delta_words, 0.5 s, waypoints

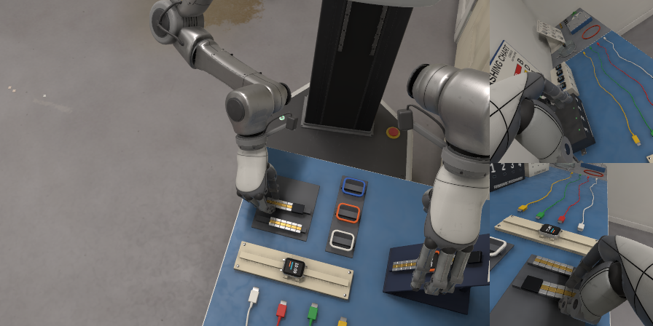R 48 1133 521, 37 92 -11, -34 2 -94, 6, tips 16 35 134, 17 66 135, 7 48 68, -11 47 60. L 253 784 292, 0 100 0, 17 0 99, 104, tips 9 10 133, 25 -112 135, 6 -113 135, -11 -113 131. Camera 1155, -1 88 48, 100 1 0

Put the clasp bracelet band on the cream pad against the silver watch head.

R right 23 up 70 near 23 tipaway 0 close 6t501510497i501490497m500500500r500500500 L right 0 tipaway 0
